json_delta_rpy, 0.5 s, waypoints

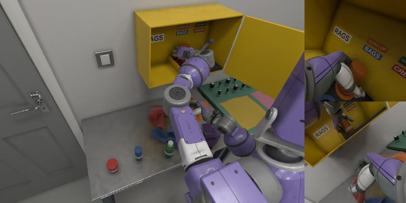R 494 0 201, 52 78 -34, 83 -56 0, 48, tips 15 15 124, 21 78 125, 3 79 125, -12 79 122. L 746 -124 386, 72 -53 -44, -62 -79 -6, 83, tips 15 1 125, 21 -100 126, 4 -94 125, -13 -95 122. Base. Camera 29 384 824, 65 -29 -70, -38 -92 2

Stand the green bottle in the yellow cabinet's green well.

{"right": {"position": {"x": 0.0, "y": 0.0, "z": 0.1}, "grip": 0.81, "thumb": {"thumb_x": -0.1, "thumb_y": -15.7, "thumb_z": 0.0}, "index": {"index_x": 0.0, "index_y": 16.1, "index_z": 0.1}, "middle": {"middle_x": 0.7, "middle_y": 16.0, "middle_z": 0.0}, "ring": {"ring_x": 0.0, "ring_y": 16.3, "ring_z": 0.1}}, "left": {"position": {"x": -12.9, "y": 9.1, "z": 6.5}, "grip": 0.84, "thumb": {"thumb_x": 0.2, "thumb_y": 0.4, "thumb_z": -0.2}, "index": {"index_x": 0.0, "index_y": 5.8, "index_z": -0.7}, "middle": {"middle_x": 0.1, "middle_y": -0.2, "middle_z": 0.0}, "ring": {"ring_x": 0.0, "ring_y": -0.2, "ring_z": 0.0}}}
